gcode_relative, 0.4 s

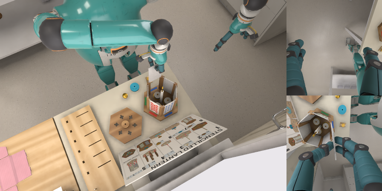R 378 74 1142, -8 0 -100, -100 4 8, 0, tips 0 -8 145, 12 7 146, -12 8 146. L 416 433 1107, 0 0 -100, 0 -100 0, 126, tips 0 75 145, 12 -74 147, -12 -74 147. Base. Camera 733 -149 1885, -33 15 -93, 47 88 -3

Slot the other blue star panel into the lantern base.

T1 G91 G1 X-0.2 Y0.0 Z-5.9
